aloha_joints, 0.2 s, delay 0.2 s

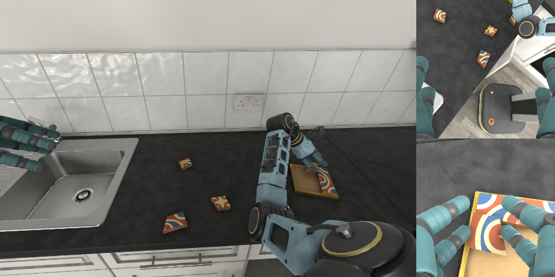R joints 33 15 47 88 -63 -100 148, 291 -673 61, -47 -56 -68, -76 65 0, 31, tips 19 -24 131, 19 24 131, -19 25 131, -19 -24 131. L joints 97 27 -70 65 -49 89 -122, 519 22 310, -21 -75 -63, -94 -3 34, 112, tips 19 66 131, 19 -66 131, -19 -66 131, -19 66 131. Torso joints 607. Base. Camera 124 -54 520, 65 -49 -58, -60 -80 0
[1.689, 0.472, -1.218, 1.131, -0.852, 1.553, -2.124, 1.00, 0.019, 0.066, 0.131, 0.019, -0.066, 0.131, -0.019, -0.066, 0.131, -0.019, 0.066, 0.131, 0.581, 0.255, 0.818, 1.535, -1.098, -1.744, 2.586, 0.28, 0.019, -0.024, 0.131, 0.019, 0.024, 0.131, -0.019, 0.025, 0.131, -0.019, -0.024, 0.131, 0.607, 0.000, 0.000, 0.000]

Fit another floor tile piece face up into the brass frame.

[1.688, 0.472, -1.218, 1.132, -0.852, 1.552, -2.125, 1.00, 0.019, 0.066, 0.131, 0.019, -0.066, 0.131, -0.019, -0.066, 0.131, -0.019, 0.066, 0.131, 0.594, 0.246, 0.832, 1.523, -1.116, -1.730, 2.589, 0.29, 0.019, -0.025, 0.131, 0.019, 0.025, 0.131, -0.019, 0.008, 0.126, -0.019, -0.009, 0.127, 0.607, 0.000, 0.000, 0.000]
